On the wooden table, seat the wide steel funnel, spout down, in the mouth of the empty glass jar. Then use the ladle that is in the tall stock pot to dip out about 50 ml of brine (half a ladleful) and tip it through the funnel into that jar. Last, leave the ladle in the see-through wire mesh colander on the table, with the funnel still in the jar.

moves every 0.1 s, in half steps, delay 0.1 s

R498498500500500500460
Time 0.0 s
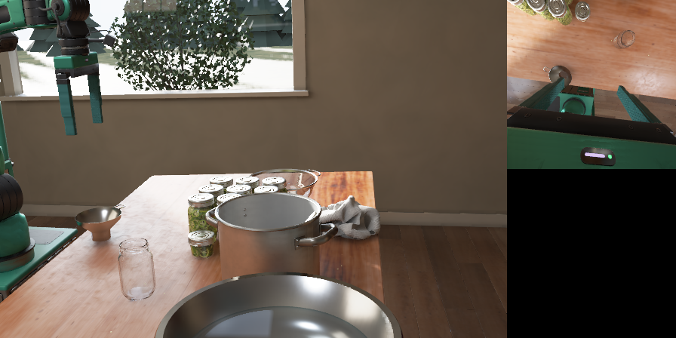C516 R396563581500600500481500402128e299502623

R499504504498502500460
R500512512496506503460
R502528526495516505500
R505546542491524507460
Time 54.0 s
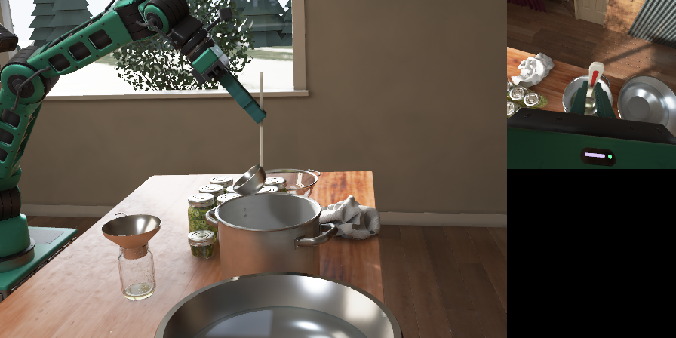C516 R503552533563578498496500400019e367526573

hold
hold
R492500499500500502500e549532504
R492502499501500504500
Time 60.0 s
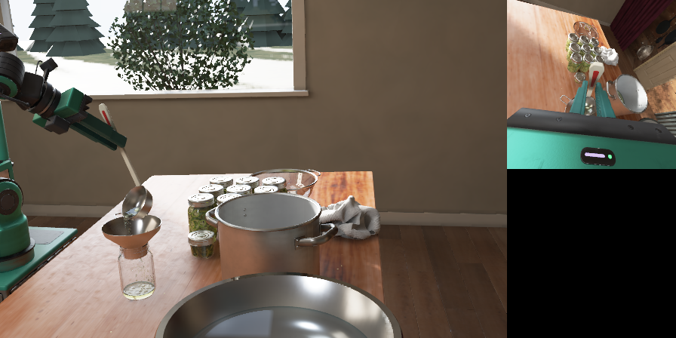C516 R423567551562560551577466446019e283526552

R456514493505500467500
R456516493505500467500e451546473
R457518495505500465500
R456520493505500465500
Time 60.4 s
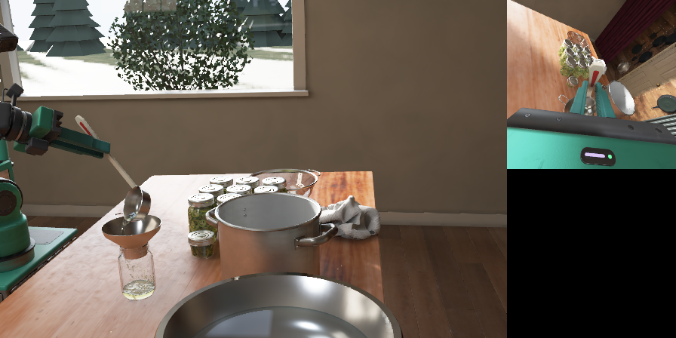C516 R414570549574541553567450445019e268534551

R458522492503498465500
R460524492503498465500
R465528493505500465500
R467526497505500467500
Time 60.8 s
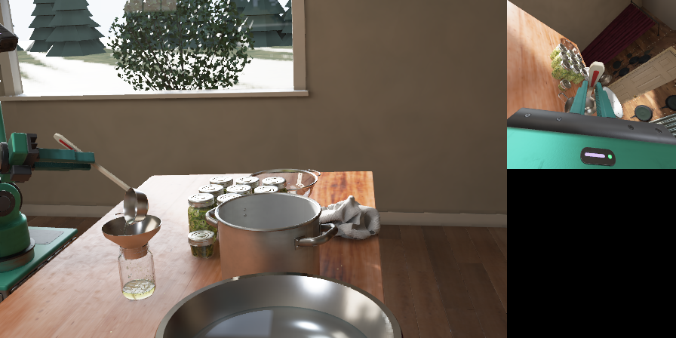C516 R407575548582520554552436444019e255546547

R473520496502500475500
R481514497502498486500
R490506500501498492500
hold
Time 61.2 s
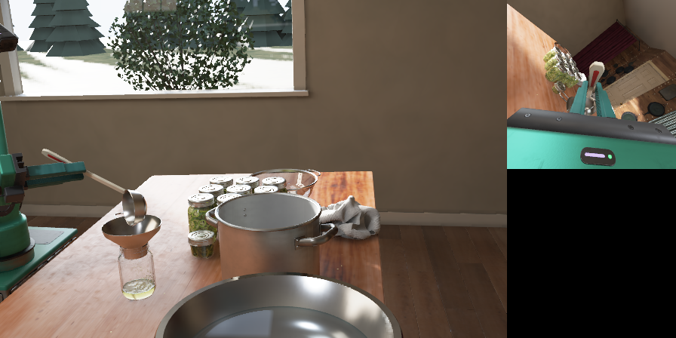C516 R402580547584505554541430442019e248558542

hold
R496496501
hold
hold
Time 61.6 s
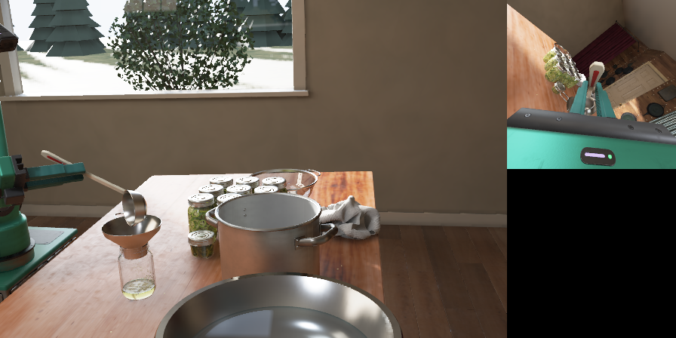C516 R402580547584505554541429443019e248558542

hold
hold
hold
R498498498500500498500
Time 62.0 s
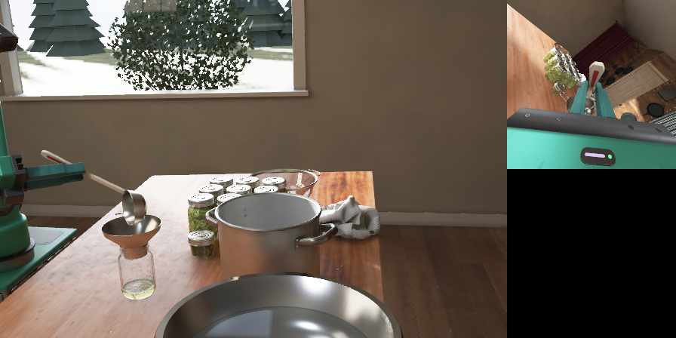C516 R402580547584505554542429443019e248558542

hold
hold
hold
R502488502499500504500
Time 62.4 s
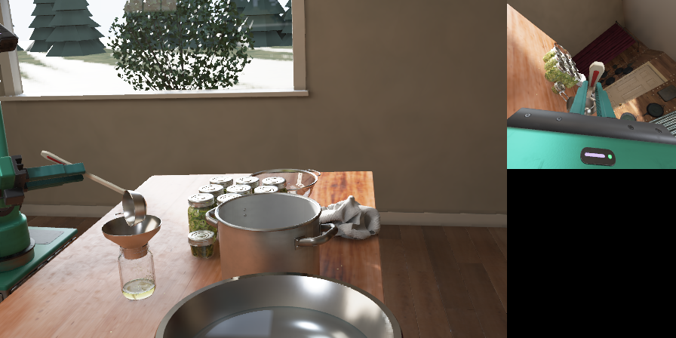C516 R402580547584505554541429443019e248558542

R509480503500502510500
R517466505498502523500
R525454506497500531500
R538446508496500539500e579422514
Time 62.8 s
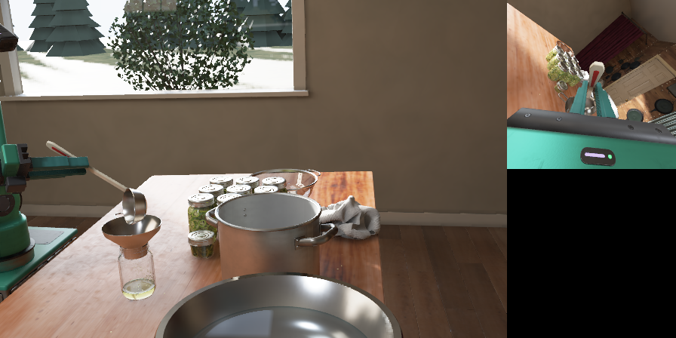C516 R405576547583516554549434443019e251551545

R546444509495500543500e593424512
R549446515495500543500
R552454524494502539500
R559470551495500529500
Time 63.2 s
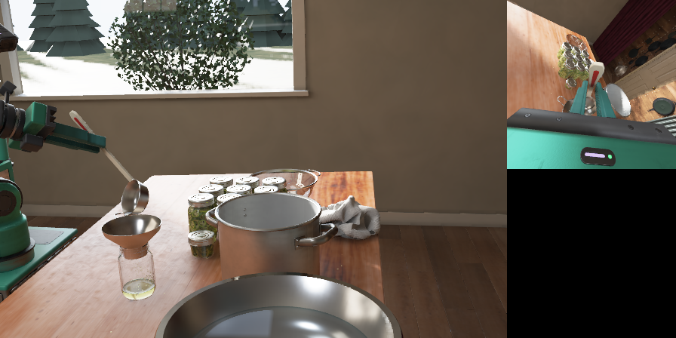C516 R415565550573543553569452446019e265536551

R566484583493498519500
R570498606494496511500
R569504617493494507500
R572506620493494505500e600464517
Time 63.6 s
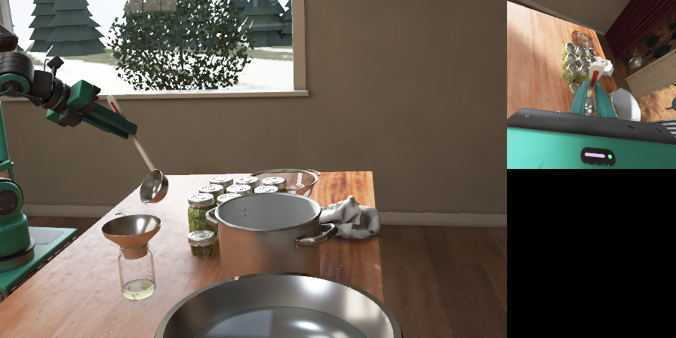C516 R429563567564556552576459449019e281524556

R572506622493494505500e604468518
R570506625493494505500e608470519
R568504623493494505500e613474523
R570504623493494505500e619480524
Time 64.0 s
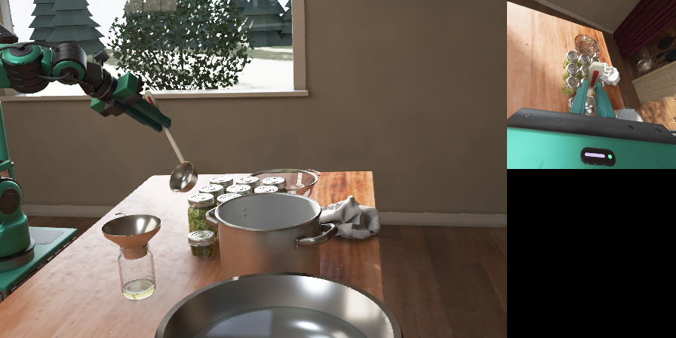C516 R445565592559562552581461456019e296516563

R567504619493494505500e621486523
R565504613493494505500e619492522
R562504610493496505500e619498522
R559504602495496505500e618508514
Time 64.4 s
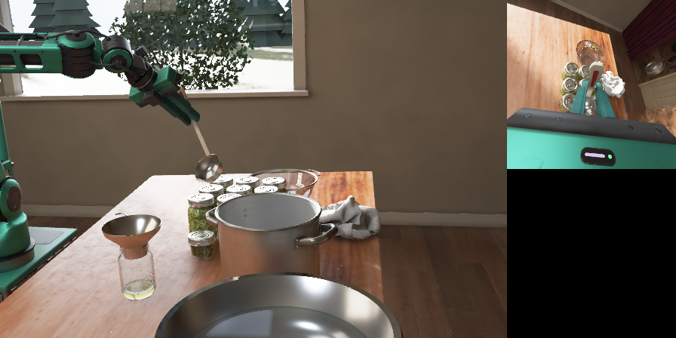C516 R460567617553568551585463462019e315512570

R556504596494496503500e617514512
R553504593494496503500e618518518
R554504595494496503500
R553506591495496505500
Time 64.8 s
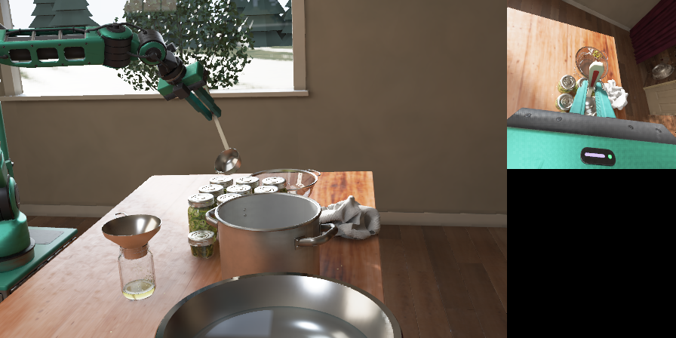C516 R473569638548572550588465466019e334512575

R553506591495496505500
R553506591494496503500
R553504591494496503500
R553506591495496505500
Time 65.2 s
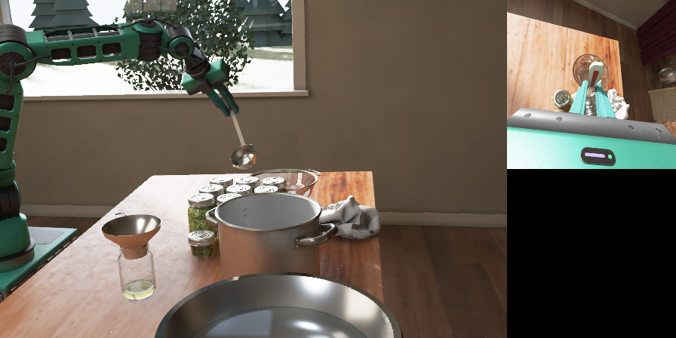C516 R485570657543576549590468471019e353514585

R553506591495496505500
R553506593494496503500
R553506591494496503500
R554508595494496503500
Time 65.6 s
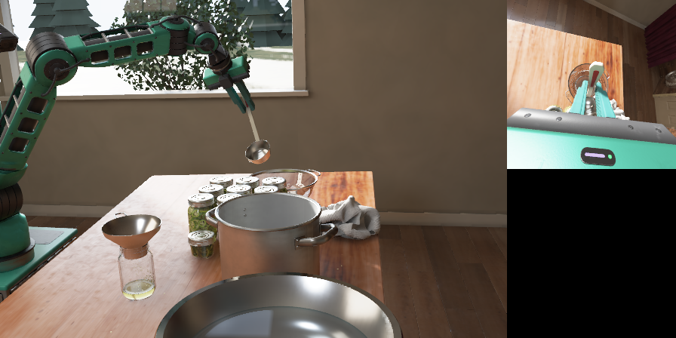C516 R498572679537580547593471476019e375522605

R551514593494496503500
R552520595495496505500
R543540580492496503500
R530562562492498501500
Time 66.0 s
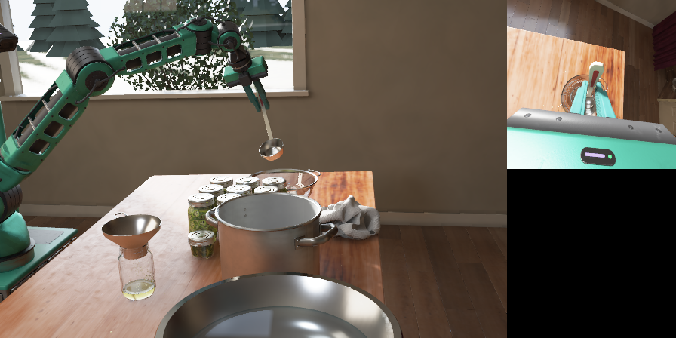C516 R508576695533583545594474479019e387530622

R514576534492502501500
R506584515492502501500
R501572508494502501500
R498548500
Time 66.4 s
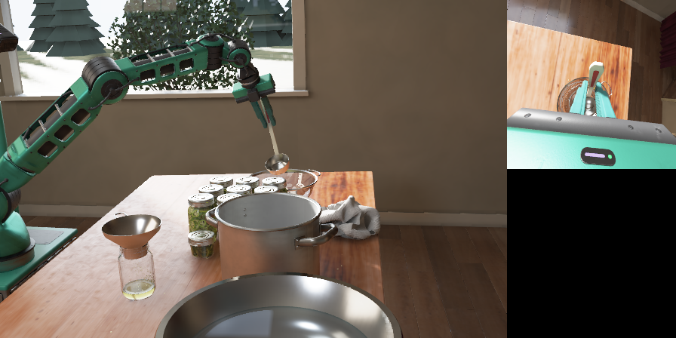C516 R512593702532586539595474481019e394538633

R496524501498500500500
hold
hold
hold
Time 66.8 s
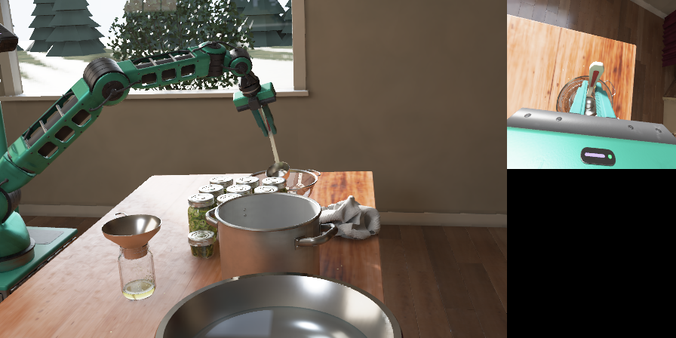C516 R512598703532587538595474481019e395539633

R496500501
R498510500
R500524502
R505544505
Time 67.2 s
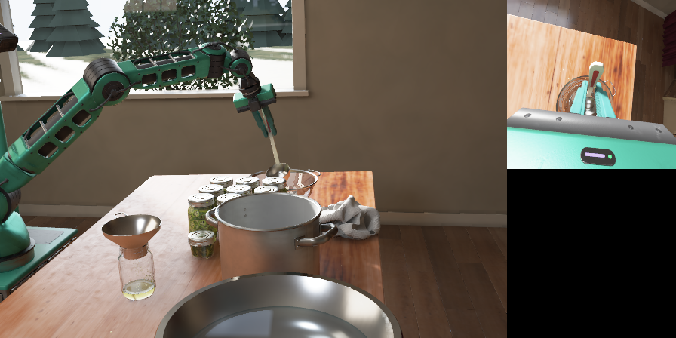C516 R512599703532587538595474481019e395539633

R510558511
R513562518502500500500e549562513
R513556528
R514554538504500499500
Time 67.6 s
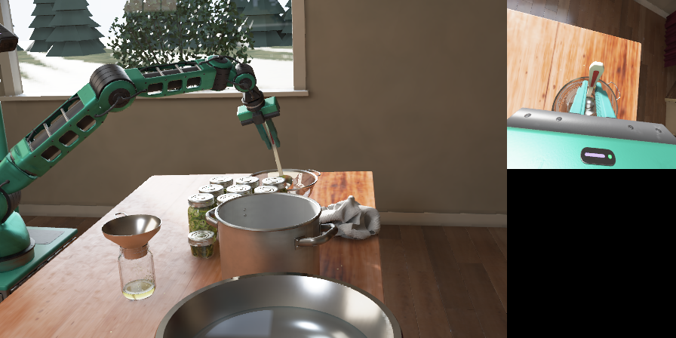C516 R515611706531586539595474481019e399543633

R513546543
R514546536504500499500
R511540533
R512536526504500499500
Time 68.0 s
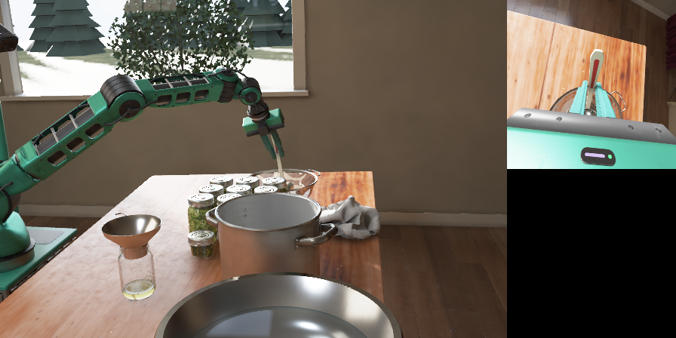C516 R519621714532586541595474481019e404551637

R510534525
R509532521504500499500
R507522517
R503512508
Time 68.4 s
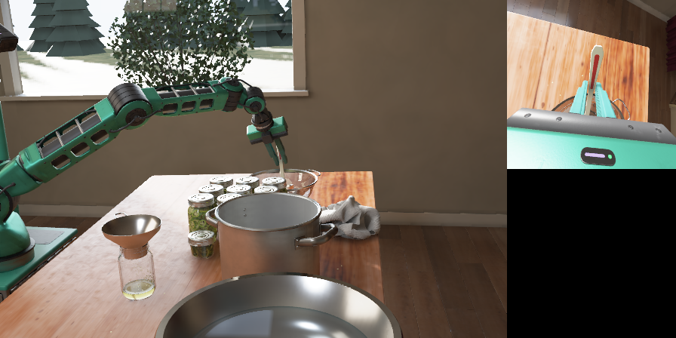C516 R522628719532585543595474481019e407557641

hold
hold
hold
R496498501500500500522
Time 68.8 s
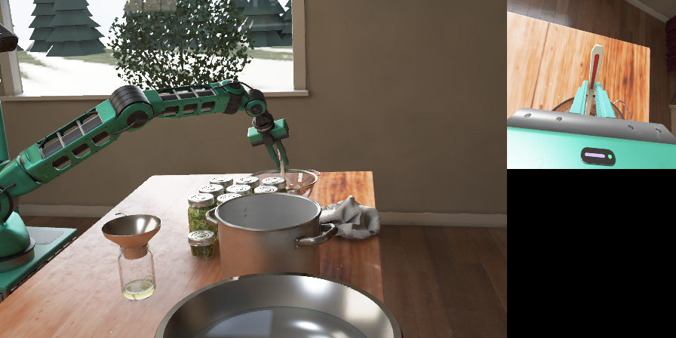C516 R522629719532585543595474481019e408559641

hold
hold
hold
hold
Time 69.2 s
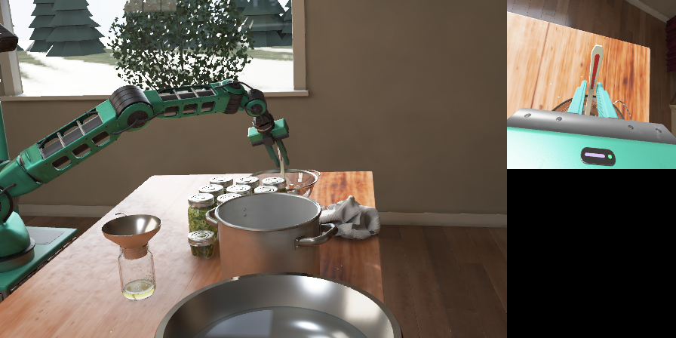C516 R522629720532585543595474481038e408559642

hold
hold
R493490495
R488480490
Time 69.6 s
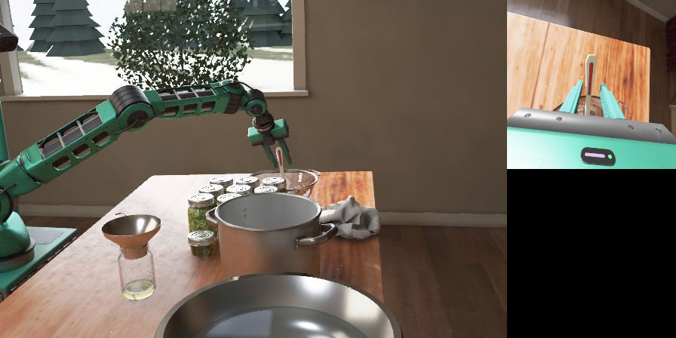C516 R522629720532585543595474481041e408559642

R483460480
R478444475
R476424474
R478412475
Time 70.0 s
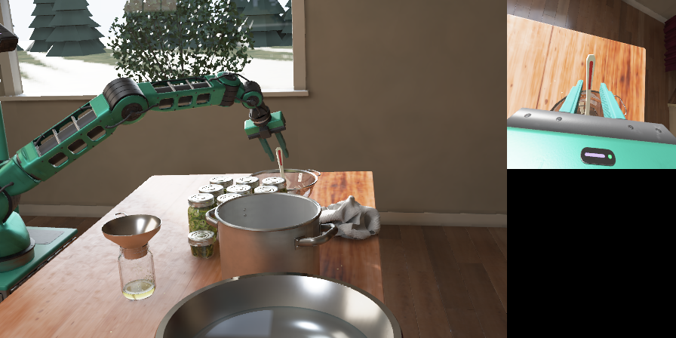C516 R519620716532584543595474481041e405553638

R480404477
R480406479
R481412483
R483422484
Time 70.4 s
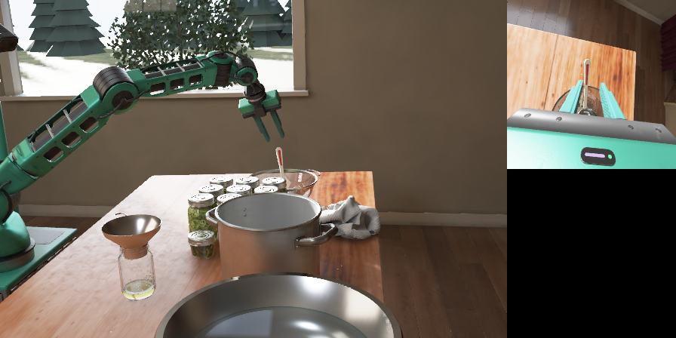C516 R516601711532584543595474481041e400545636

R488446490
R491464491
R491484497
hold
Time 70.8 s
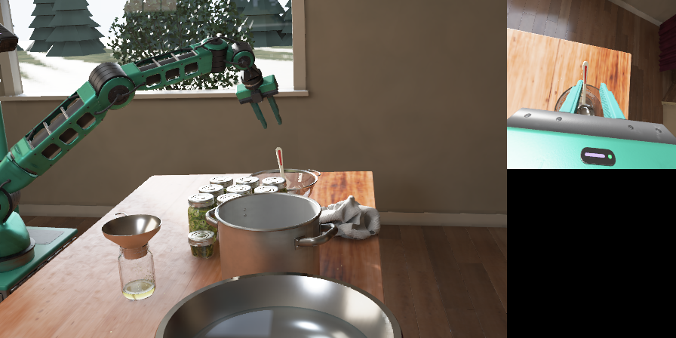C516 R514591709532585543595474481041e397542637

hold
hold
hold
hold
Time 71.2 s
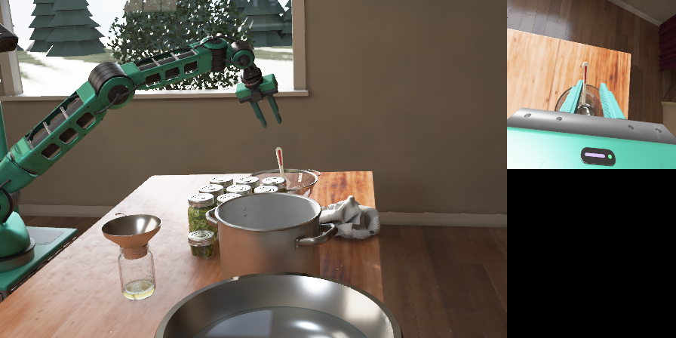C516 R514591709532585543595474481041e397542638

hold
hold
hold
hold
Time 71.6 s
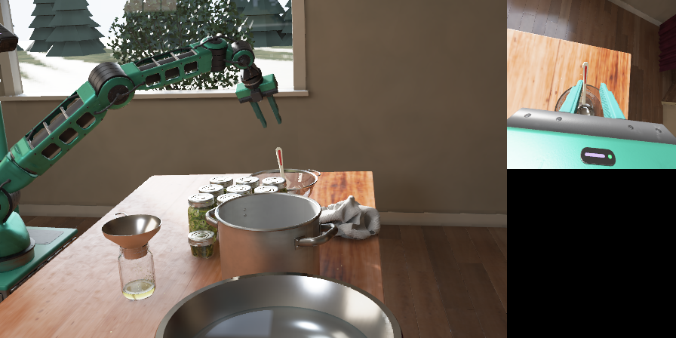C516 R514591709532585543595474481041e397542638

hold
hold
hold
hold
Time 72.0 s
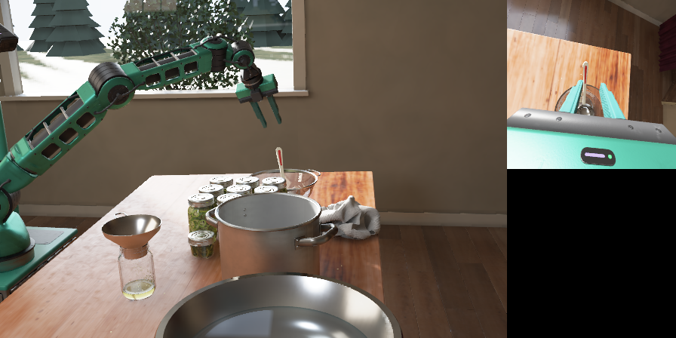C516 R514591709532585543595474481041e397542638

hold
hold
hold
hold
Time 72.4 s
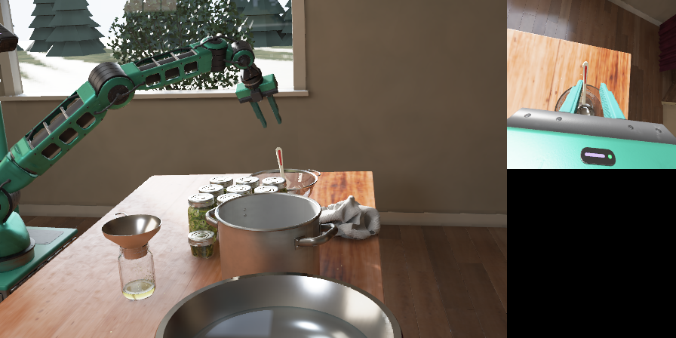C516 R514591709532585543595474481041e397542638

done
